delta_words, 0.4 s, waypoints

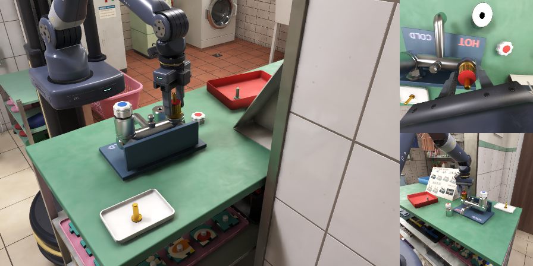R -68 434 821, 0 100 1, 51 -1 86, 46. Base. Camera 552, 0 54 84, 100 -1 0

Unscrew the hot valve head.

R right 1 down 1 cw 49 B500500500
